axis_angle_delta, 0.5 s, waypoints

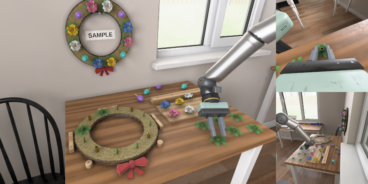R 450 58 26, -39 71 -58, 88 47 0, 28. Base. Camera 483 645 454, 42 -79 -45, -88 -47 0

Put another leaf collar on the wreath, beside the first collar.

position: -0.2 0.3 -0.6; rotation: -0.65 -0.75 0.11 0.1; gripper: 0.0
base: 0.0 0.0 0.0
